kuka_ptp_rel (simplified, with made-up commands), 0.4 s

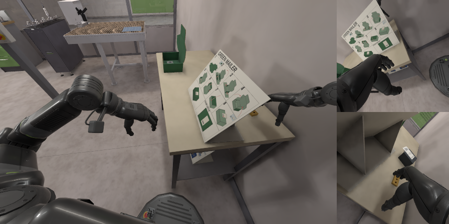R joints 72 64 -61 94 82 -65 0, 532 -330 990, -1 0 -100, 89 46 0, 96, tips 15 -10 124, 21 104 125, 4 104 125, -13 105 122, -28 103 103. L joints 43 62 -26 139 86 -80 5, 316 177 1007, -1 -1 -100, -52 86 -1, 69, tips 15 -5 124, 21 -88 125, 4 -89 126, -12 -89 122, -27 -91 109. Torso joints 294. Base. Head 13 45. Camera 90 18 1384, 66 16 -73, 23 -97 -1

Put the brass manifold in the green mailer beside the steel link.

R: PTP_REL {A1 2.75, A2 -9.19, A3 -2.47, A4 -15.20, A5 -0.10, A6 1.53, A7 -6.53}
L: GRIP(68.5)
